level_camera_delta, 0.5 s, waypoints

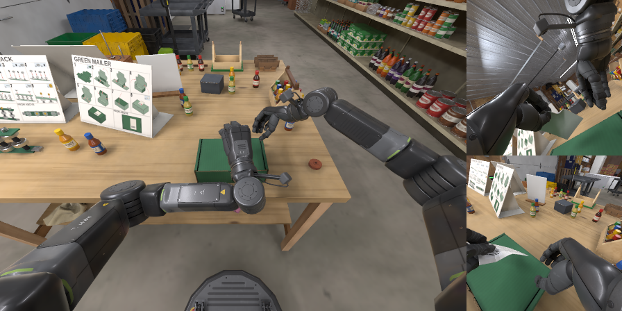R 92 411 473, -47 87 -18, -36 0 93, 30, tips 15 24 124, 21 69 125, 4 69 125, -12 70 122, -27 72 109. L 5 357 410, -24 49 84, 1 86 -50, 0, tips 15 -41 124, 21 -51 126, 4 -51 125, -13 -49 121, -28 -50 110. Base. Head 0 46. Camera 1381, 0 75 67, 100 0 0

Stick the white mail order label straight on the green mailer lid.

R500499499500500500501t500500500i500500500m500500500l500501500 L500506506498510518500t503494498i499506498m500501500r501499500l500500500 B500500500
